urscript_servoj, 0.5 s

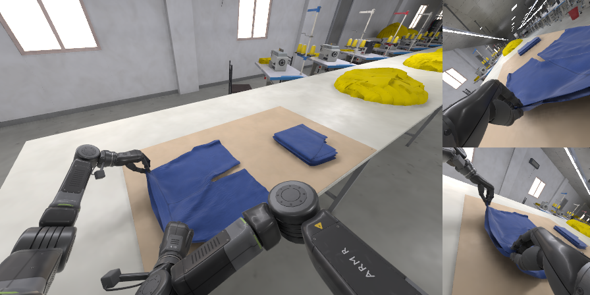R joints 76 -19 -114 105 -164 102 -49, 298 208 79, 33 27 -91, 94 3 35, 0, tips 18 48 123, 23 61 126, 6 43 124, -12 47 122, -28 49 109. L joints 37 41 2 56 86 -78 -71, 554 441 77, 24 -26 -94, -65 68 -35, 0, tips 16 -39 125, 22 -51 126, 3 -46 125, -12 -47 122, -28 -49 109. Torso joints 312. Base. Head 10 36. Camera 92 19 611, 78 14 -61, 17 -98 0
servoj([1.3213, -0.3237, -1.9960, 1.8409, -2.8581, 1.7880, -0.8585]) # right
rq_move(255) # right
set_thumb([0.018, 0.048, 0.123]) # right
set_index([0.023, 0.061, 0.126]) # right
set_middle([0.006, 0.043, 0.124]) # right
set_ring([-0.012, 0.047, 0.122]) # right
set_little([-0.028, 0.049, 0.109]) # right
servoj([0.6444, 0.7216, 0.0316, 0.9746, 1.4955, -1.3587, -1.2454]) # left
rq_move(255) # left
set_thumb([0.016, -0.039, 0.125]) # left
set_index([0.022, -0.051, 0.126]) # left
set_middle([0.003, -0.046, 0.125]) # left
set_ring([-0.012, -0.047, 0.122]) # left
set_little([-0.028, -0.049, 0.109]) # left
set_torso([0.312])
set_base([0.000, 0.000, 0.0000])
set_head([0.1743, 0.6273])

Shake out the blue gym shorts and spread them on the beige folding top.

servoj([1.2483, -0.3726, -2.0397, 1.7367, -2.8486, 1.7064, -0.8447]) # right
set_thumb([0.019, 0.074, 0.108]) # right
set_index([0.020, 0.041, 0.118]) # right
set_middle([0.005, 0.038, 0.121]) # right
set_little([-0.028, 0.050, 0.109]) # right
servoj([0.6400, 0.7322, 0.0097, 0.8805, 1.4765, -1.3779, -1.3422]) # left
set_thumb([0.019, -0.072, 0.108]) # left
set_index([0.018, -0.031, 0.116]) # left
set_middle([0.005, -0.039, 0.120]) # left
set_little([-0.028, -0.050, 0.109]) # left
set_base([0.000, 0.000, 0.0003])
